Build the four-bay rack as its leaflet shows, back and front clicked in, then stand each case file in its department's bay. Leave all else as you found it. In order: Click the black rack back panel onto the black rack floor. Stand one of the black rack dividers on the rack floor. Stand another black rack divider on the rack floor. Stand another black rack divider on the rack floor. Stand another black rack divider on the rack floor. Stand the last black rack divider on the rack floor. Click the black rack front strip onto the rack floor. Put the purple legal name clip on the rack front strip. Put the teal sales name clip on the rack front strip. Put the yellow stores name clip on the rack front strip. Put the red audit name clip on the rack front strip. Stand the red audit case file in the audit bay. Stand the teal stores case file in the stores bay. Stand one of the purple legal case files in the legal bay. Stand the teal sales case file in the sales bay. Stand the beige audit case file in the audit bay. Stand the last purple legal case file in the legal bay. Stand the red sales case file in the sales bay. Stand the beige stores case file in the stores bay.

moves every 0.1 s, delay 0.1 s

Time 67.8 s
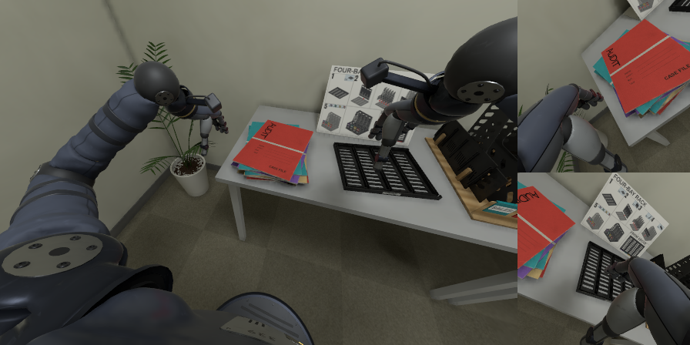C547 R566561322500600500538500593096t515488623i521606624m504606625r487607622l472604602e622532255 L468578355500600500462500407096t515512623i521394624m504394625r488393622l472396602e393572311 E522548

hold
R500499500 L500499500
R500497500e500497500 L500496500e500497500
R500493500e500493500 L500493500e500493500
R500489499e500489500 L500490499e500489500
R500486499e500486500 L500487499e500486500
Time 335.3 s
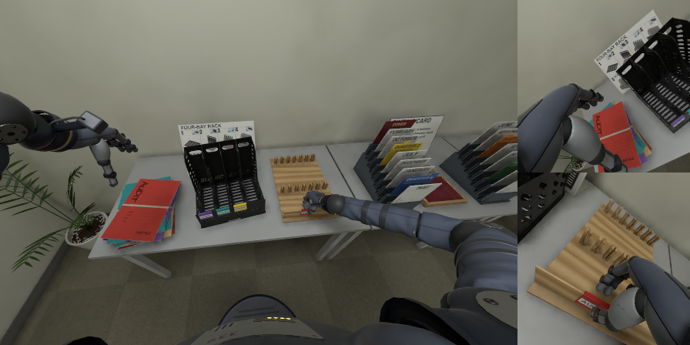C549 R559679350491600498489501599024t515527625i523566625m506567626r490540566l479539560e617590278 L414578326500600500509500400096t515512623i521394624m504394625r488393622l472396602e368572253 E494549

R500509499
R500504499500500500500
hold
Rt500502500i500499500m500499500
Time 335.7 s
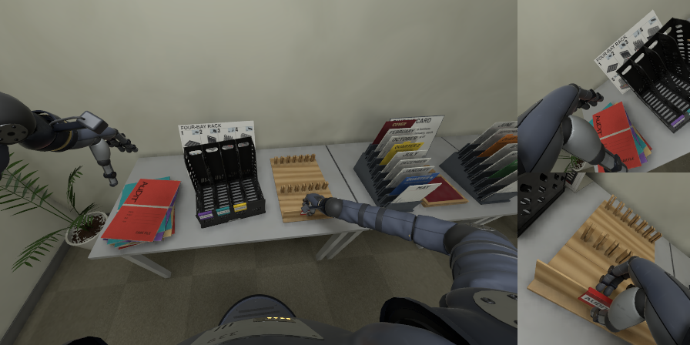C549 R559682350492600498490501599024t515527625i523566625m506567626r490540566l479539560e615593278 L414578326500600500509500400096t515512623i521394624m504394625r488393622l472396602e368572253 E494549

Rt500507500i500495500m500494500
R500500501
Rt500506500i500495500m500494500
R500500500t500506500i500495500m500494500
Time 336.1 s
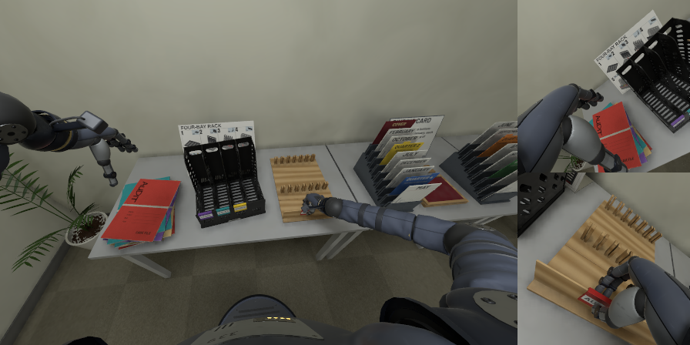C549 R559682350492600498490501599014t515533625i523562625m506561626r490540566l479539560e615593278 L414578326500600500509500400096t515512623i521394624m504394625r488393622l472396602e368572253 E494549

Rt500506500i500495500m500494500
Rt500506500i500495500m500494500
Rt500501499i500495500m500499499
Rt500505499i500499500m500498499
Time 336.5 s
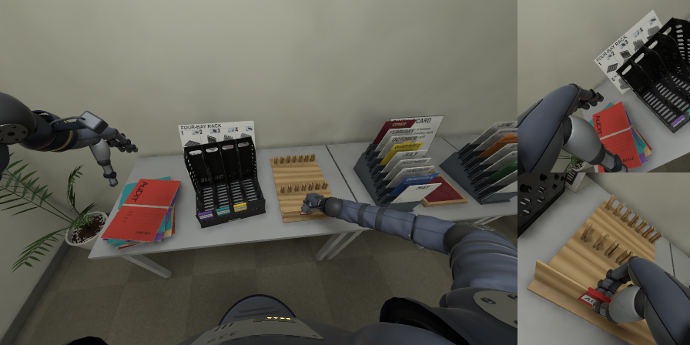C549 R559682350492600498490501599005t515536626i524557626m506557627r490540566l479539560e615593278 L414578326500600500509500400096t515512623i521394624m504394625r488393622l472396602e368572253 E494549

Rt500511496i499497498m500495497r500500499l500500499
Rt501517495i499495498m500493497r500500497l500500497
Rt501518493i499493497m500492496l501500497
Rt501517494r500500497
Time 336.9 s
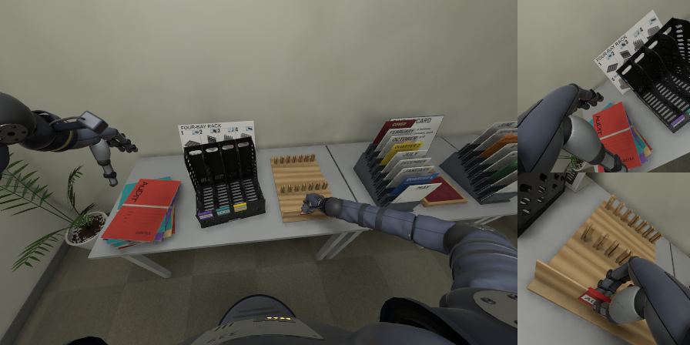C549 R559682350492600498490501599004t515538625i524557626m507556626r490540564l479539558e615593278 L414578326500600500509500400096t515512623i521394624m504394625r488393622l472396602e368572253 E494549

Rr500500497l501501497
Rm499492496
hold
Rr500500497l500500498
hold
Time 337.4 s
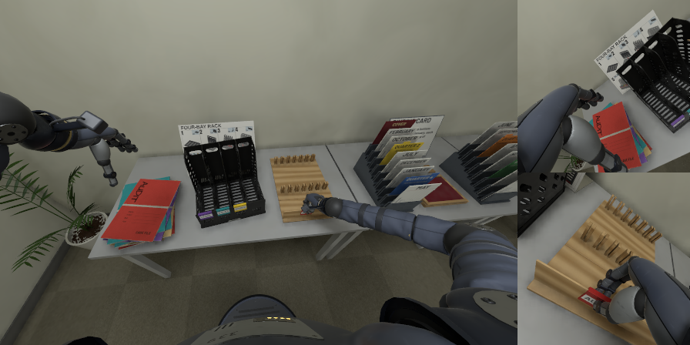C549 R559682350492600498490501599003t515538625i524556625m507556625r490540561l479540555e615593278 L414578326500600500509500400096t515512623i521394624m504394625r488393622l472396602e368572253 E494549

hold
R500488500t502517494r500501498l500501498
R500476500e509485502
R499472500
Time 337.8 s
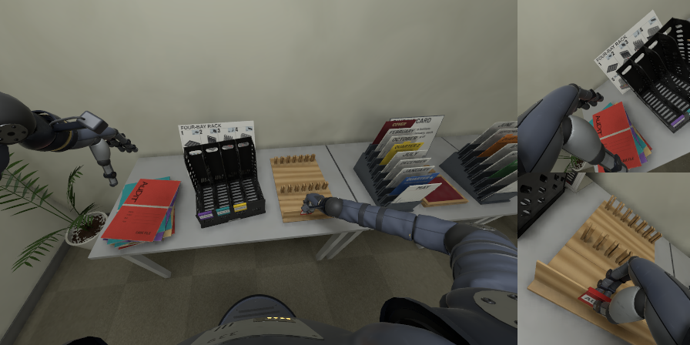C549 R559681350492600498490501599003t515538625i524556625m507556625r490540558l479540553e616592278 L414578326500600500509500400096t515512623i521394624m504394625r488393622l472396602e368572253 E494549

R495472501r499501499l500501499
R482474502
R470478502
R464483503500499500500r500501499
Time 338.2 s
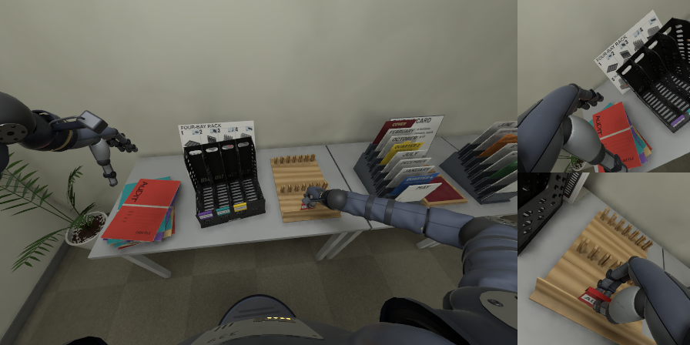C549 R555668350492600499490501599003t516538625i524556625m507556625r490542557l478541551e618586279 L414578326500600500509500400096t515512623i521394624m504394625r488393622l472396602e367572253 E494549

R464487503500497500500
R464488503500496500500e484504516
R465490502500495500500e483503517
R464491502500495500500e481505517
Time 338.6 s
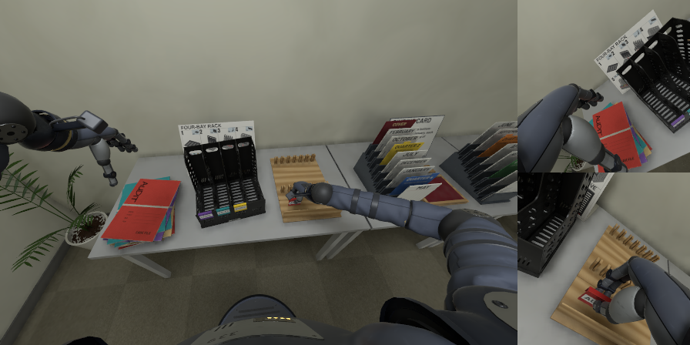C549 R540662351492600498486501599003t516538625i524556625m507556625r490542556l478541551e612589286 L414578326500600500509500400096t515512623i521394624m504394625r488393622l472396602e368572253 E494549

R461492501500496500500e477508517
R456491501500496500500e473509518
R452491501501496500500e469509519
R450490501501496500500e466507519
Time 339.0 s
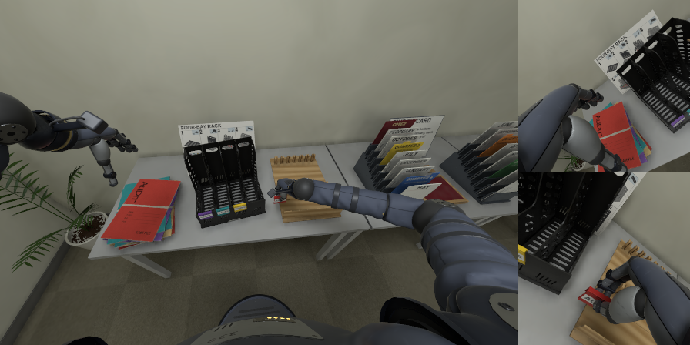C549 R522658352492600498480501598003t516538625i524556625m507556625r490542556l478541551e602592293 L414578326500600500509500400096t515512623i521394624m504394625r488393622l472396602e368572253 E494549

R452491501500497500500e465506517
R462498499500498500500e470507512
R473504498
R486505499
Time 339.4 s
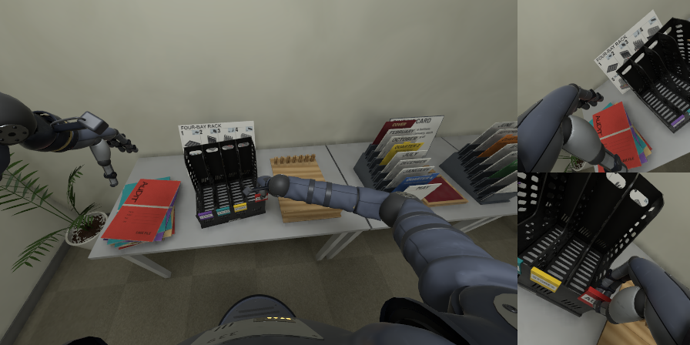C549 R502656353492600498475500597003t516538625i524556625m507556625r490542556l478541551e588595301 L414578326500600500509500400096t515512623i521394624m504394625r488393622l472396602e368572253 E494549

hold
hold
hold
hold
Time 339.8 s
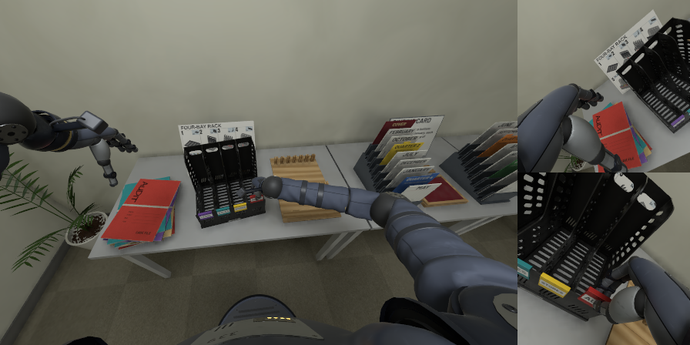C549 R499657352492600498475500597003t516538625i524556625m507556625r490542556l478541551e584597301 L414578326500600500509500400096t515512623i521394624m504394625r488393622l472396602e368572253 E494549

R500500500500499500500
R500502500
R500507501500499500500
R500512501
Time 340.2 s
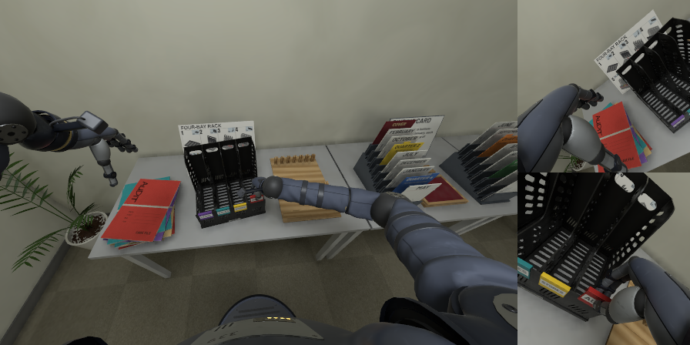C549 R499657352492600498474500597003t516538625i524556625m507556625r490542556l478541551e584597301 L414578326500600500509500400096t515512623i521394624m504394625r488393622l472396602e368572253 E494549

R500514501501499500500
R500513501
R499511502
R498508504
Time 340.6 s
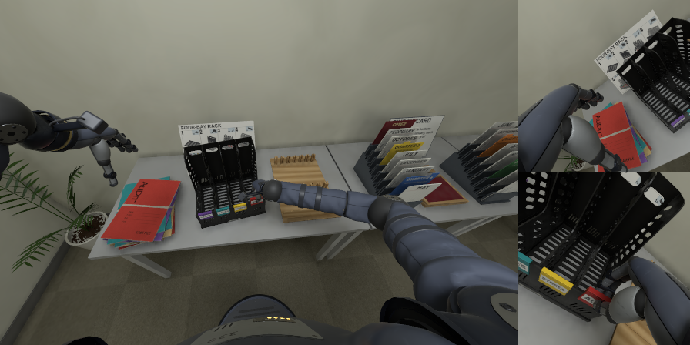C549 R499663353492600498473499596003t516538625i524556625m507556625r490542556l478541551e583599300 L414578326500600500509500400096t515512623i521394624m504394625r488393622l472396602e368572253 E494549

R499506505
R500506505
R499507502
R500509501
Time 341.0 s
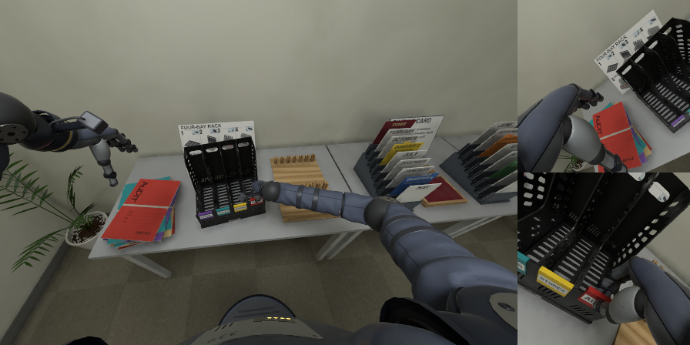C549 R498666355492600498473499596003t516538625i524556625m507556625r490542556l478541551e581600300 L414578326500600500509500400096t515512623i521394624m504394625r488393622l472396602e368572253 E494549

R500511501
R500511501
R500512500e496501501
R500509500e497500501
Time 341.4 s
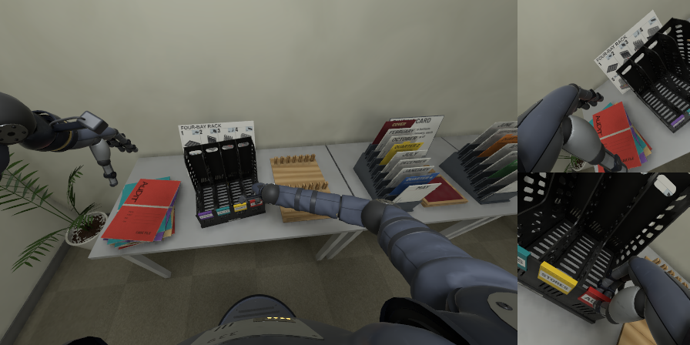C549 R498670355492600498473499596003t516538625i524556625m507556625r490542556l478541551e580602299 L414578326500600500509500400096t515512623i521394624m504394625r488393622l472396602e368572253 E494549

R500504500t503517494i498492497m499493497r500501500e498501500
Re499502499
hold
hold
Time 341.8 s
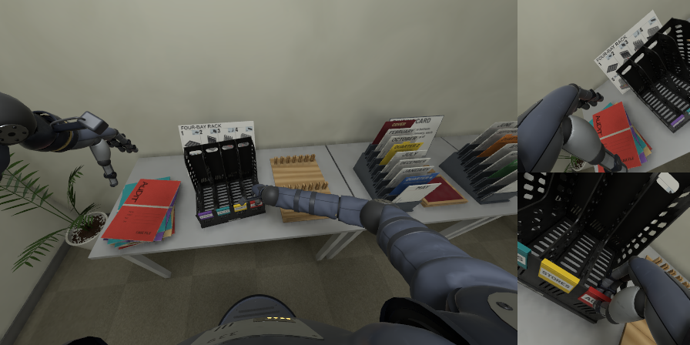C549 R498672355492600499473499596003t516538625i524556625m507556625r490543556l478541551e579602300 L414578326500600500509500400096t515512623i521394624m504394625r488393622l472396602e368572253 E494549

R500501501500500500500
hold
R500501501
hold
Rt502511497i499496499m499496499 L500496501
R500503500t500502500i500499500m500499500 L500486501
R500504500499500499500t500499500i500501500m500501500 L500478501t500494501i500506501m500507500r500507500l500505503
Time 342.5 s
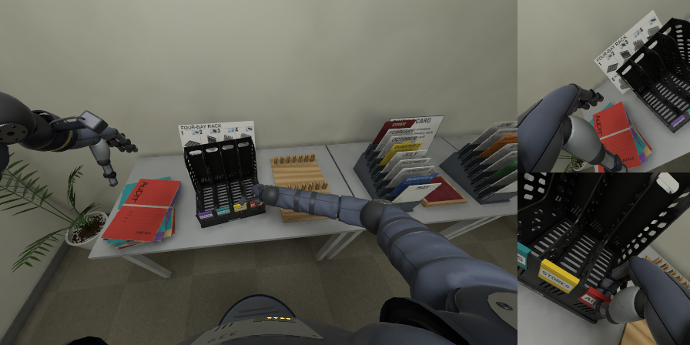C549 R498672355492600499473499596003t516538625i523556625m506556625r490543556l478541551e580602300 L414577326500600500509500400096t515512623i521394624m504394625r488393622l472396602e368572254 E494549

R501504500t500498500i500503500m500503500 L499476502t500489501i500512501m500512500r500512500l500509505e500486510
Rt500497499i500504499m500504499 L495487504500499500500t500489501i500513501m500512500r500512500e497485501
Rt500493499i500506500m500506500r500499501l500499501 L491512507500497500500t500487500i500512500m500512500r500512500l501510504e495496489
R500494500t500492499i500506500m500507500r500500503l501498503 L488535509500496500500t500488500i500511500m500512500r500512500l501510503e496507482
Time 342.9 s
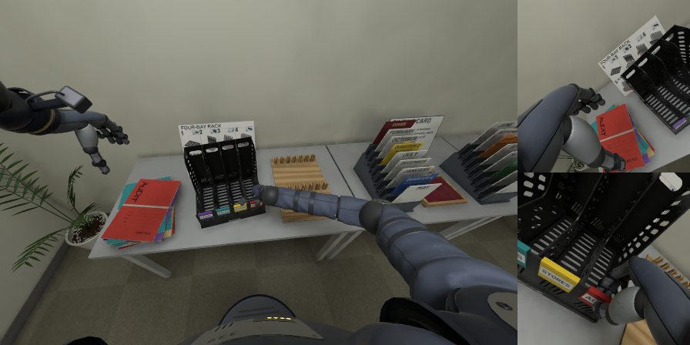C549 R498673355493600498473500596009t516535625i523559625m506558625r490543556l478541551e579602299 L413569327500600500510500400082t515502624i521406626m504404625r488404622l472403606e368567257 E494549

R499482500t500494499r500498506l500498505 L485547510500495500500t500488500i500511500m500512500r500512500l500509502
R500471500t499498500r500499504 L484552512500495500500t500487500i500511500m500512500r500512500l500513501e498515479
R502467500i500501500r500497504 L484554512501495500500t500489500i500512500m500512500r500512500l500512500e500515482
R507465500500501500500r500498503l501500502 L485552512501495500500t500490500i500512500m500512500r500512500l500511500
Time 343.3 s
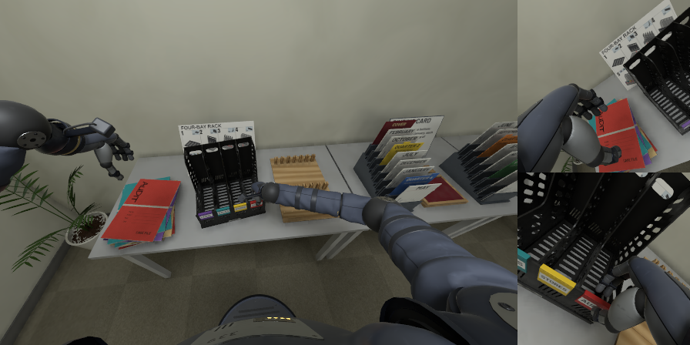C549 R498666355493600498473500596022t515528624i523564625m506565625r490541561l478539555e581599301 L407588332500600499517499401055t515488624i521419626m504418625r488418622l472416609e366572249 E494549

R520466500499502499500r500499503l501500502 L486548511500495500500t500491500i500506500m500510500r500510500l500509500
R531464500499502499500r500500502e530478500 L488541509500496500500t500492500i500506500m500505500r500505500l500505500
R541461499499503499500r500500502l500500502e537473496 L491531507501497501500t500497500m500503500r500503500l500504500
R547457499498503499500r500500502 L495521504501498501500i500501500
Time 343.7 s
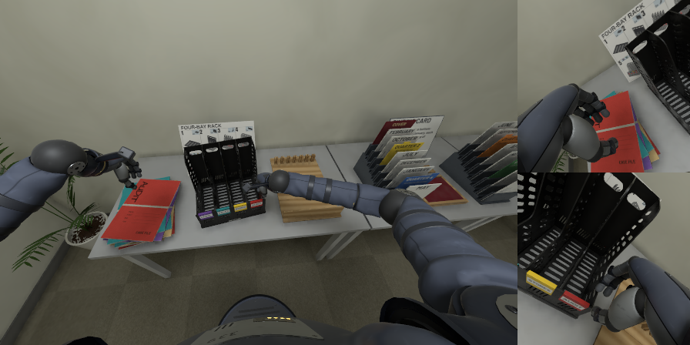C549 R506651355494600498475500597022t515528624i523565625m506565625r490540564l479539558e591592301 L401609336500600499524499403031t515477624i521430626m504431625r488431622l472429609e367577244 E494549

R549456499498503498500 L498510502t500495499i500504499m500503499
R549456499498504498500l500500501 L500502500t500499500i500501500m500501500
R549456499498504498500 Lt500496499i500503499
R549456500498504498500 Lt500501500i500499500
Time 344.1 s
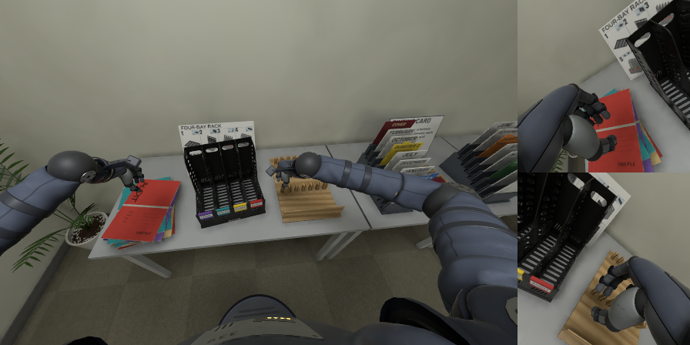C549 R527632354495600497481502598022t515528624i523565625m506565625r490540566l479539559e607580296 L399615338500600500525500403024t515473624i521434625m504433625r488432622l472430609e367579243 E494549

R549456500498503498500
R549455500499503499500e527469478
R549455499499504499500
R549456499498504498500
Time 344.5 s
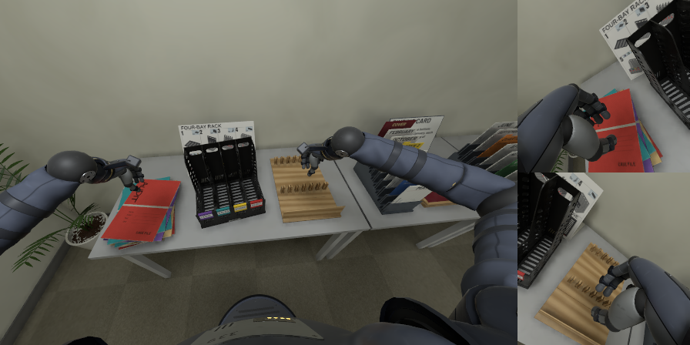C549 R548612354498600495486504599022t515528624i523565625m506565625r490540566l478539560e621567287 L399615338500600500525500403026t515473624i521433625m504433625r488432622l472430609e367579243 E494549

R548456500498504498500
R547456500498504498500
R546458500498503498500
R541463500499503499500
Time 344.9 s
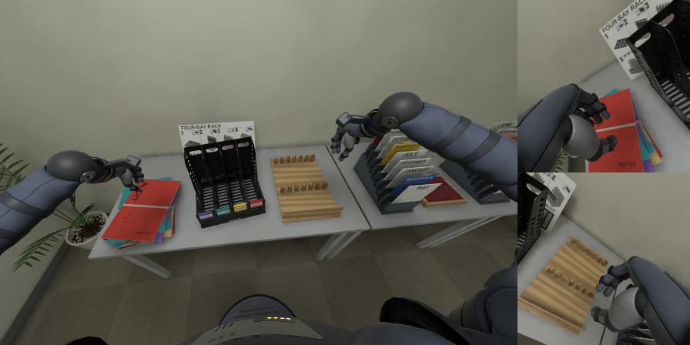C549 R570593353500600493492507599022t515528624i523565625m506565625r490540566l478539560e629558276 L399614338500600500525500403026t515474624i521433625m504433625r488432622l472430609e367579243 E494549

R531472499499502499500
R520482499499502499500
R510491501
R502498501
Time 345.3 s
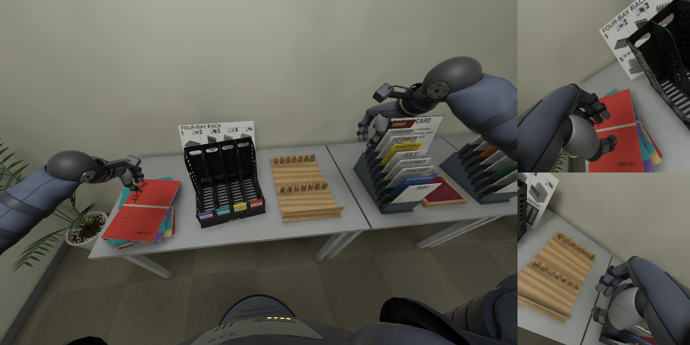C549 R584580353501600492496508600022t515528624i523565625m506565625r490540566l478539560e631554271 L399614338500600500525500403026t515474624i521433625m504433625r488432622l472430609e367579243 E494549

hold
hold
hold
hold
R500500499
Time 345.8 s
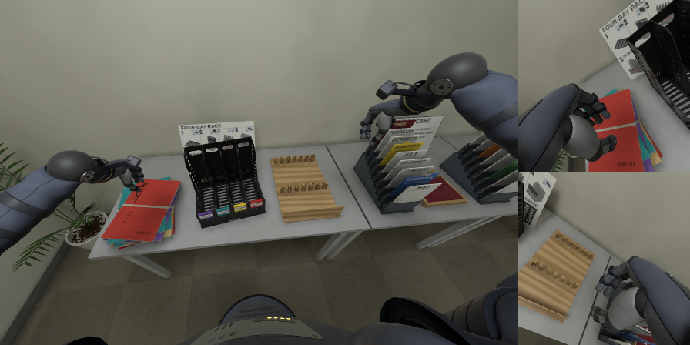C549 R584579353501600491496509600022t515528624i523565625m506565625r490540566l478539560e631553271 L399614338500600500525500403026t515474624i521433625m504433625r488432622l472430609e367579243 E494549

hold
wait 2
R501497500e501494499 L500496500e500497500
R501489500e501487499 L500489500e500489500
R500480500e500481500 L500481500e500481500
